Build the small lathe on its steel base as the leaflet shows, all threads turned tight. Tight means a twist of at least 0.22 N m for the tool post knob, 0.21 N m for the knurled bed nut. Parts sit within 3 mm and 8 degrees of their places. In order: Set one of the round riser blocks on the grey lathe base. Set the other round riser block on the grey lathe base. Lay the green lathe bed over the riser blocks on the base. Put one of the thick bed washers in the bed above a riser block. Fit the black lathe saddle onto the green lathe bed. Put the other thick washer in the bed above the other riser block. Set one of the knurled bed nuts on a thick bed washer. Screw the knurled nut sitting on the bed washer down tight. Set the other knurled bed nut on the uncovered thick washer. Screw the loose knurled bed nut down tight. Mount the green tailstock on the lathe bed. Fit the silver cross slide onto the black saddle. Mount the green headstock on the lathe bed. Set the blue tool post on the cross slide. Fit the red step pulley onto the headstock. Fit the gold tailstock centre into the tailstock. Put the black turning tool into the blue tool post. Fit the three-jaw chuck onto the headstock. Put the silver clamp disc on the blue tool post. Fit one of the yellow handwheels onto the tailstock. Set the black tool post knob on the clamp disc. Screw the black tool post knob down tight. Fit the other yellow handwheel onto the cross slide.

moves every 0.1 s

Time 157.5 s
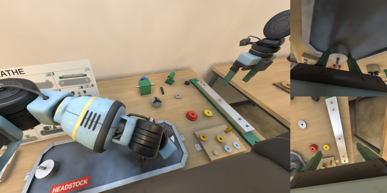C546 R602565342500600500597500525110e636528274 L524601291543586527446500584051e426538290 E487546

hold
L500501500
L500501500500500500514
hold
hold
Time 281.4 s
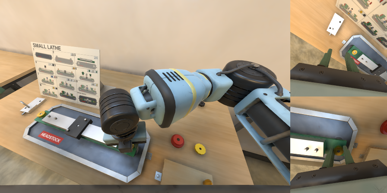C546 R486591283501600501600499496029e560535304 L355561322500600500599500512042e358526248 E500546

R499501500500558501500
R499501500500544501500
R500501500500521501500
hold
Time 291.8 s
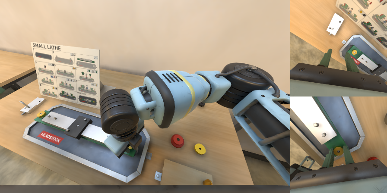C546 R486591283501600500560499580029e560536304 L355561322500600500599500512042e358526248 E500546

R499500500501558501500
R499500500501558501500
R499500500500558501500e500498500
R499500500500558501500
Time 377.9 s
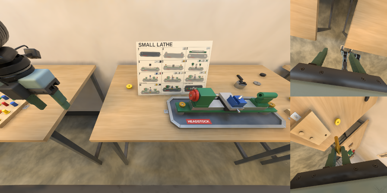C546 R700561324572565525518448583017e644533235 L425560303500600500600500500069e364522260 E500546

R464501503521523511500
R464501503520524511500
R464502502520524511500
R464501502520524511500
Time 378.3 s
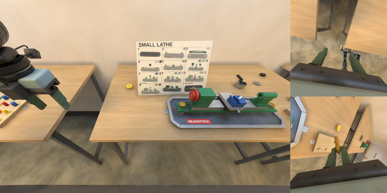C546 R684561325570568521551432552017e644532237 L425560303500600500600500500069e364522260 E500546

R464501502520525510500e496494509
R464501503519526510500e496492512
R464501502519526510500
R464501502519526509500
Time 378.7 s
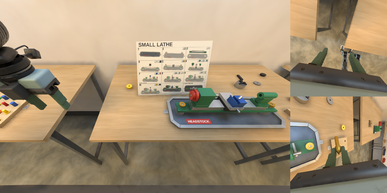C546 R669561326567572516572431508017e643530241 L425560303500600500600500500069e364522260 E500546

R464500502519526508500
R464501502519526508500
R464500502519527508500
R464500502518528507500
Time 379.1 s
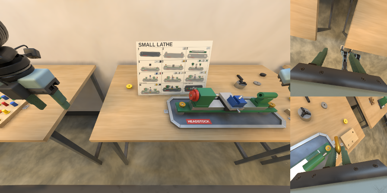C546 R653561327565575512573444460017e641528248 L425560303500600500600500500069e364522260 E500546

R465501502517527507500e492493518
R464501502518527506500
R464501502518528506500
R465503502517528506500
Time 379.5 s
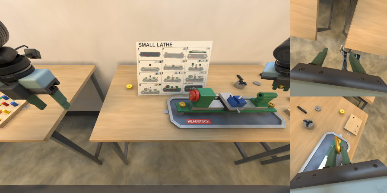C546 R638562328562578507553465422017e637527255 L425560304500600500600500500069e364522260 E500546

R464505502517529505500
R464508502517529504500e488494519
R465513503516527504500e488489517
R469517502514525504500e488487515
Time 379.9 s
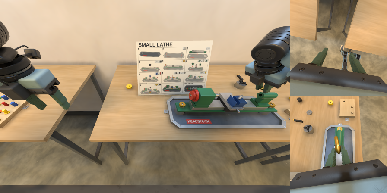C546 R623566330559581502517490402017e633524264 L425560303500600500600500500069e364522260 E500546

R478521501510518503500e491492511
R489521500506510501500e494498508
R496514500
R499506500
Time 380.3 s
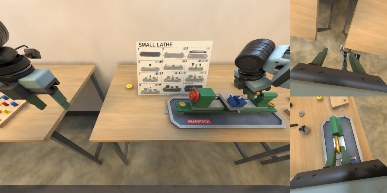C546 R616573330558582500500500400017e630523267 L425560303500600500600500500069e364522260 E500546

hold
hold
hold
R500500500500501500500
hold
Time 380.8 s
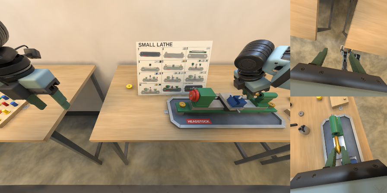C546 R616574330557582500499500400017e630523267 L425560303500600500600500500069e364522260 E500546

R500500500500500500500
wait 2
R503502500500500499500
R505504499500500498500
R508504499
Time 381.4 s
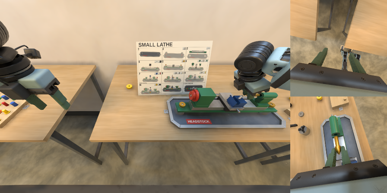C546 R617575330558581500500500400017e630523267 L425560303500600500600500500069e364522260 E500546

R509502500
R509500500
R507500500
hold
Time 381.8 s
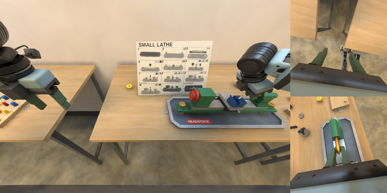C546 R621575330559581500500500400017e631524265 L425560303500600500600500500069e364522260 E500546

hold
R500500500
hold
R501500500
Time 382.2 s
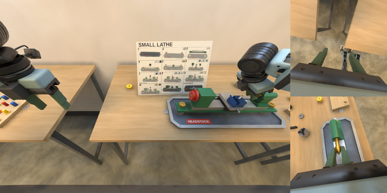C546 R621575330559581500500500400017e631524265 L425560303500600500600500500069e364522260 E500546

R506500500
R512500500
R514500500
R512500500
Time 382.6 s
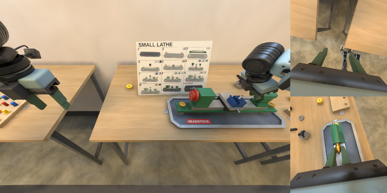C546 R626575330559581500500500400017e633525263 L425560303500600500600500500069e364522260 E500546

R509500500
R506500500
hold
hold
hold
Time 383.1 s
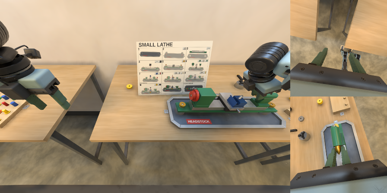C546 R628575330558581500500500400017e634525262 L425560303500600500600500500069e364522260 E500546

hold
R501501500500501499514
hold
hold
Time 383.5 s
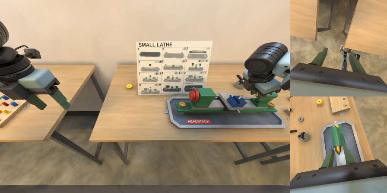C546 R628575330559581499499500400031e633525263 L425560303500600500600500500069e364522260 E500546

hold
R499498500
R499491500
R499485500499499501500
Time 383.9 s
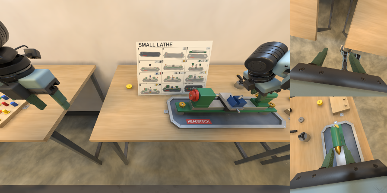C546 R628574329559581499499500400031e633525263 L425560303500600500600500500069e364522260 E500546

R496484503497496503500e497491502
R492488507493492505500e494489506
R486496512488487510500
R482504516484482514500
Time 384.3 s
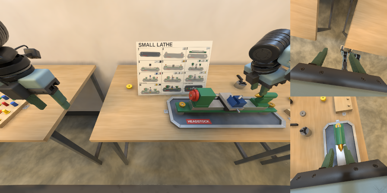C546 R624569332552585497510490401031e631521265 L425560304500600500600500500069e364522260 E500546

R479509518484478516500
R478509518485477517500
R479510517486477517500
R479510518488477518500
